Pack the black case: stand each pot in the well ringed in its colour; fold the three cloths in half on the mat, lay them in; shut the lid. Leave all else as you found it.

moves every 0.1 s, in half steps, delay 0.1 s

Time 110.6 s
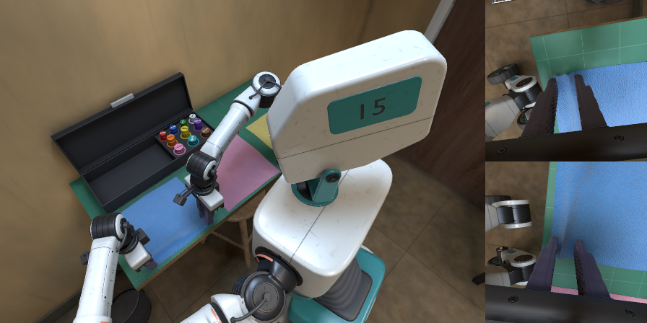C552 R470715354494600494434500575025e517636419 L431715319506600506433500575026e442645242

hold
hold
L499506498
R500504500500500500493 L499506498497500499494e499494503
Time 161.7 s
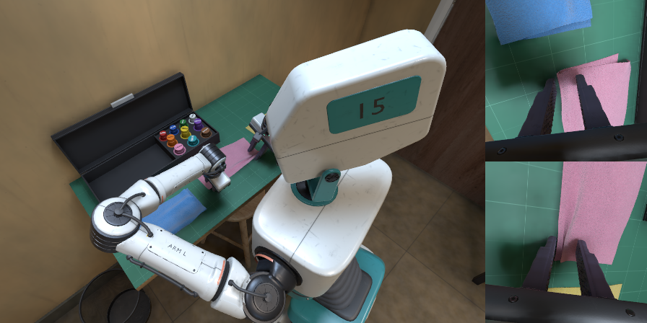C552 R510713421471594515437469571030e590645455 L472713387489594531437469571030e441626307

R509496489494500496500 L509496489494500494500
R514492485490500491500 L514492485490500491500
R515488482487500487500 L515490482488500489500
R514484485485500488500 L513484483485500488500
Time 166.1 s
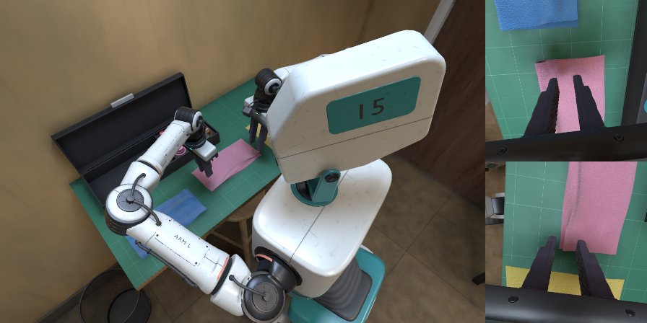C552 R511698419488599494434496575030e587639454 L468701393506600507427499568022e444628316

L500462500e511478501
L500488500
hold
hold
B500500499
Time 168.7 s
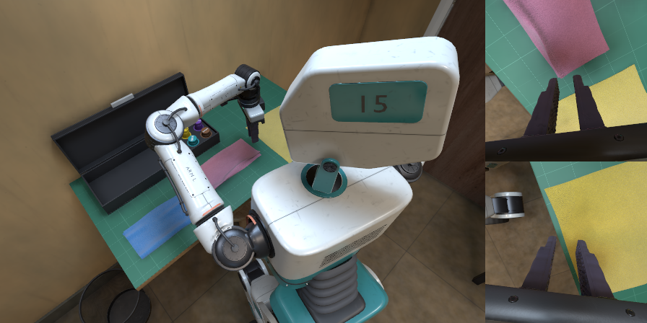C552 R560698428487599500475496597030e643639425 L510694424508600503465500594022e455624365

R504502524499484498504 L511506509500488500508
R507504538499480498500 L517510513500484500500
R506506549499480498506 L520512516500484500512
R506508561499482498500 L527514523500484500500
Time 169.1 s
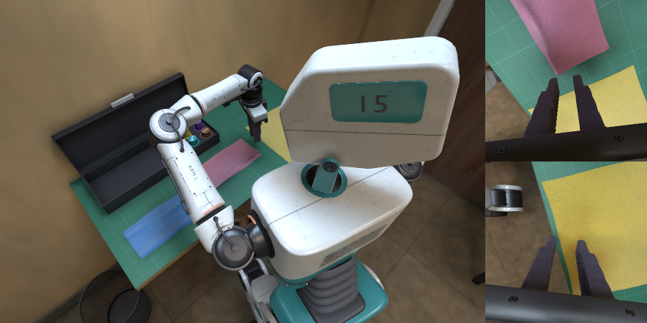C552 R561699432488599499465497594033e643640425 L512695426508600504458500591022e457624367

R507508570499480498500 L532518525500486500503
R511510575499480498500 L532520527500486500500
R511508576501482497500 L532520527500484500500
R509508577501482497500 L530524526500484500500
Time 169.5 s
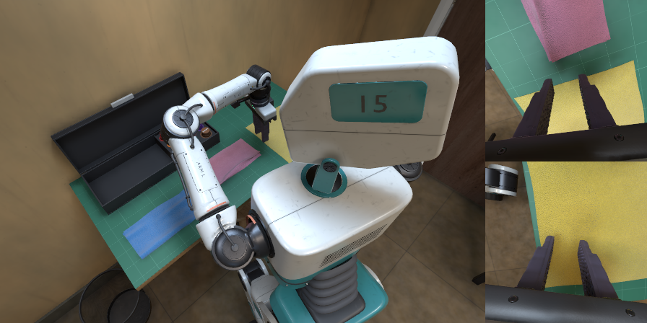C552 R562700447490599496452499588036e640642427 L518699431508600504448500586038e464626372

R509510575501480497503 L529528524502486499500
R508518573501480497500e471500514 L526534521502486499500
R509524569501482497500e469502515 L520536516500486500500
R505534553502486499500e475508513 L512536511500488500500
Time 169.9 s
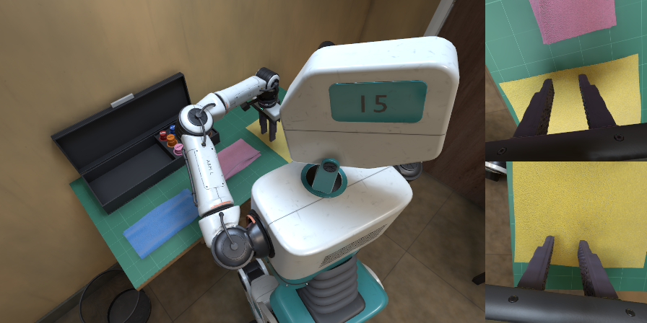C552 R564703464492600494440500580037e634643430 L525705436507600505439500579038e471629376

R505542534502490499500 L508532506502492499500
R502538518 L503526503
R500532506 L501520502
R500524500 L500516500500500500500
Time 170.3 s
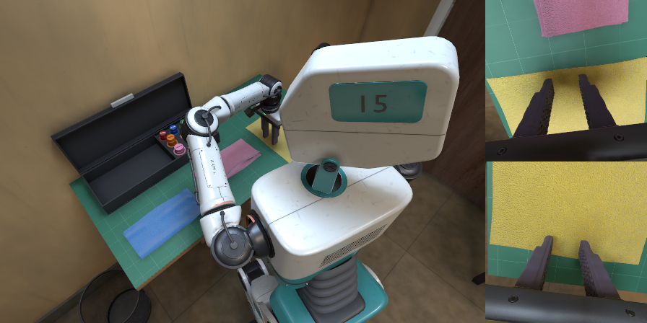C552 R565711472493600494434500575039e631645432 L527712438507600506434500575038e473633378

R500516500 L502514499
R500510500 L502512499
R500508500 L500508500
R500506500 L498504501
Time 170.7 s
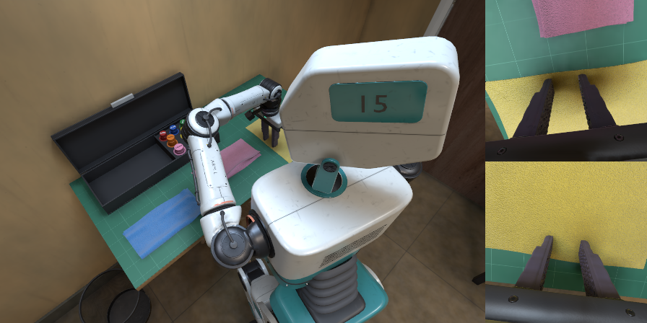C552 R565715472493600494434500575039e631647432 L527715438507600506434500575038e473634378

R500506500500500500497
hold
hold
R500504500498500501490
hold
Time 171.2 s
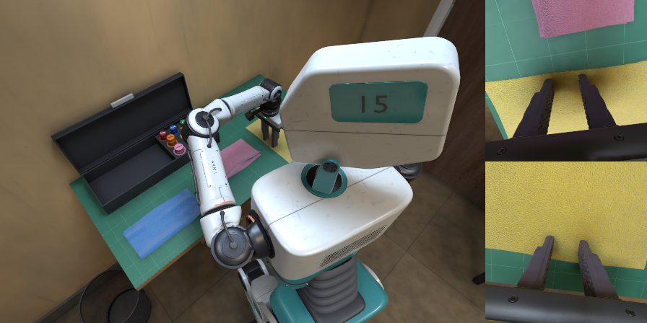C552 R565715472494600495434500575037e631647432 L527715438507600506434500575038e473634378

R500506500500500500509
hold
hold
hold
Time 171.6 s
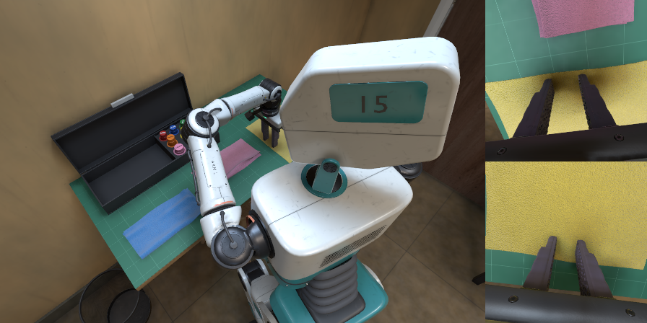C552 R565715472494600494434500575029e631647432 L527715438507600506434500575038e473635378

R500504500500500500505 L498504501500500500496
hold
hold
hold
L500504500
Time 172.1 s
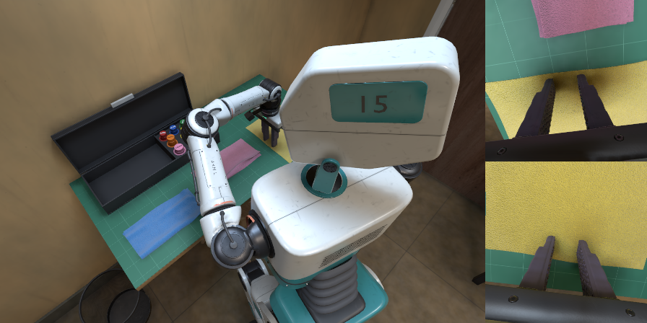C552 R565715472494600495434500575033e631647432 L527715438507600506434500575034e473634378

hold
R500504500498500501496 L500504500498500501495
hold
L500504500500500500500
R498504501500500500495 L500504500500500500496
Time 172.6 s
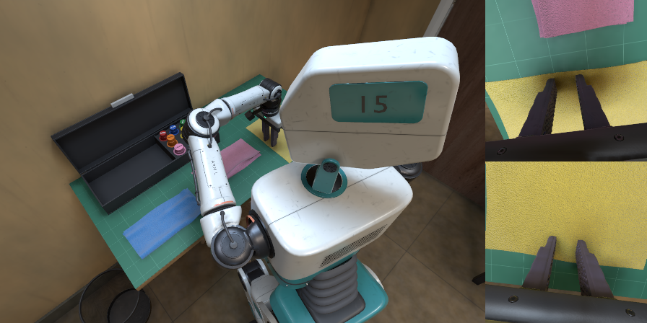C552 R565715472493600494434500575030e631647432 L527715438507600506434500575029e474635379

hold
L501504502500500500497
R499504498
R499504498500500500495
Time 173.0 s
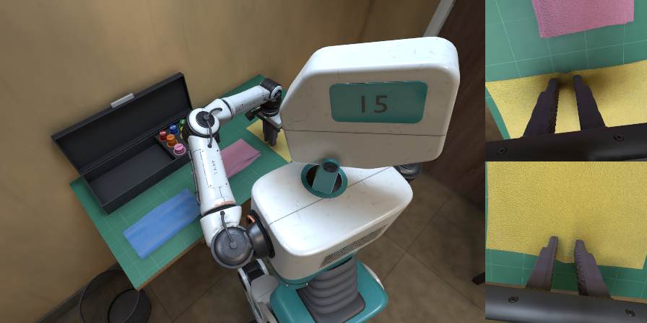C552 R565715472494600494434500575025e631647432 L527715438506600506434500575023e474635379

L501504502500500500497
hold
hold
R498504501498500501496 L501504502500500500496
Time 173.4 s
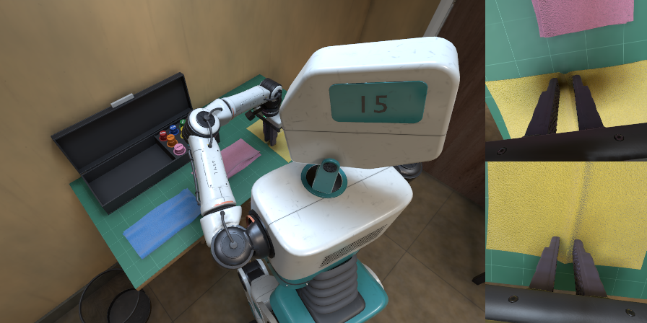C552 R565715472494600495434500575021e631647432 L527715438506600506434500575021e474635379

hold
L501504502500500500497
R499504498
hold
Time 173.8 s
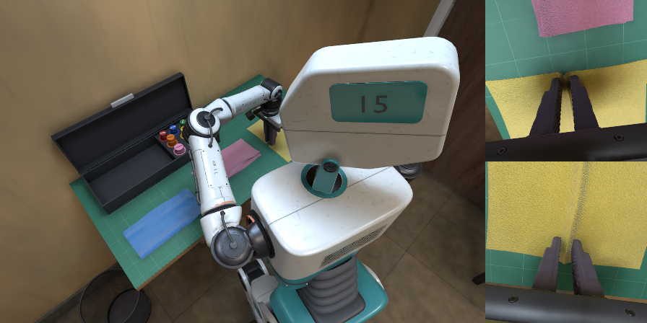C552 R565715472494600494434500575017e631647432 L527715438506600506434500575015e474635379

hold
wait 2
L500504500499500498503
hold
hold
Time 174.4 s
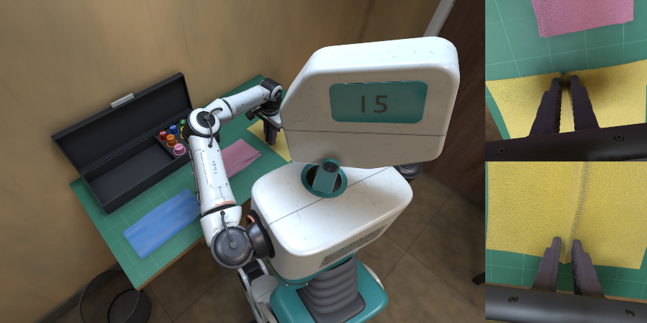C552 R565715472494600494434500575017e631647432 L527715438507600506434500575014e474635379

hold
hold
L500504500500500500497
hold
hold
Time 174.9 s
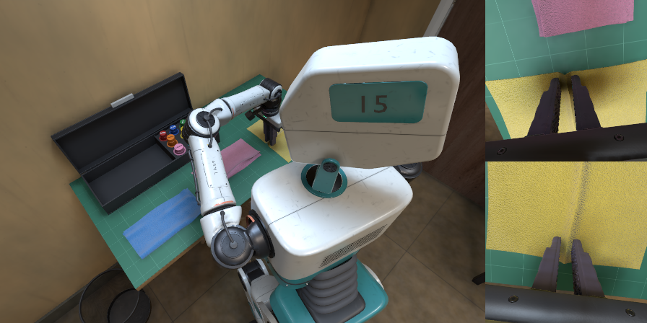C552 R565715472494600494434500575017e631647432 L527715438507600506434500575017e474635379

hold
hold
hold
hold
L500504500500500500503
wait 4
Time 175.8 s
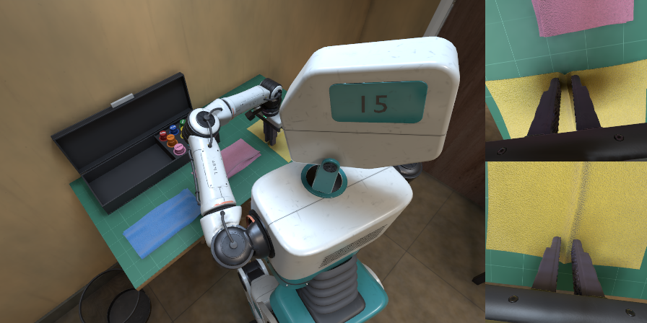C552 R565715472494600494434500575017e631647432 L527715438506600506434500575017e474635379

L500504500500500500497
hold
hold
L500504500500500500496
L500504500500500500509
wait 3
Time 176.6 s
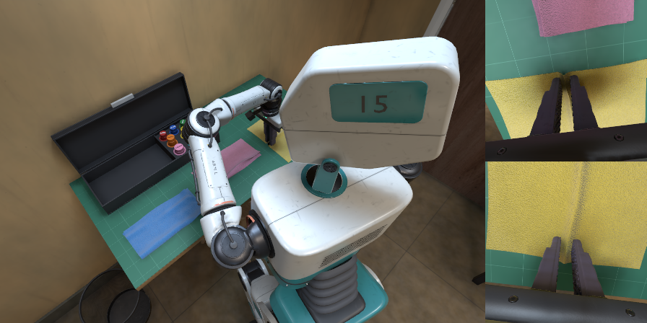C552 R565715472494600494434500575017e631647432 L527715438506600506434500575013e474634379

hold
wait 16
R497504499500500500495 L500504500500500500497
hold
L501504502500500500497
